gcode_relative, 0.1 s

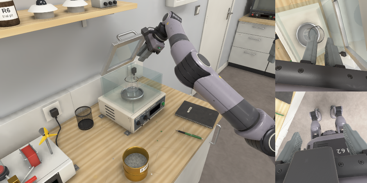R 340 28 395, 0 0 -100, 0 -100 0, 94. L 499 587 358, 24 57 -79, 89 18 41, 21. Camera -318 659 708, 83 -6 -55, -7 -100 -1

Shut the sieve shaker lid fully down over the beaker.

T2 G91 G1 X-0.1 Y-0.8 Z14.5 A-1.1 B-3.6 C1.5 S18.9
